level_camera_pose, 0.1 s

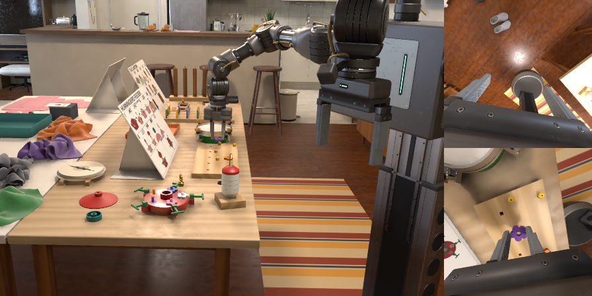R -10 520 1765, 0 100 0, 99 0 -13, 32. L 217 227 718, 0 100 0, -52 0 85, 110. Base. Camera 597, 0 31 95, 100 -2 0
R498630691500600500599500487032 L554557430500600500448500585110 B500500500

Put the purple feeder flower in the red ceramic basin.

R492627677500600500599500483000 L554557429500600500448500585110
